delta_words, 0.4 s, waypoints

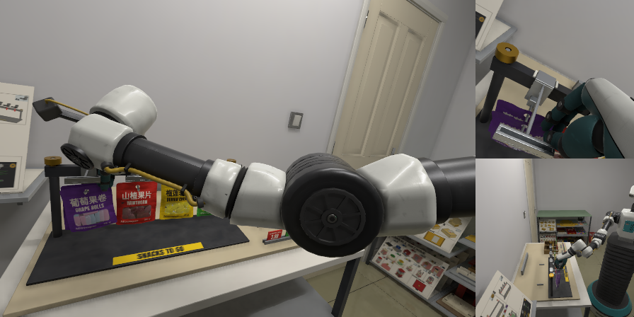R -265 208 452, -22 97 9, -39 -17 91, 0, tips 15 41 125, 24 52 126, 6 54 125, -10 42 56, -22 42 51. Base. Camera 1230, 3 24 97, 99 -14 0

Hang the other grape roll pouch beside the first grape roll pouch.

R left 2 up 2 away 4 tipaway 1 cw 1 tipright 2t502519493i497490496m499492496r500500500l501499501 B501500500
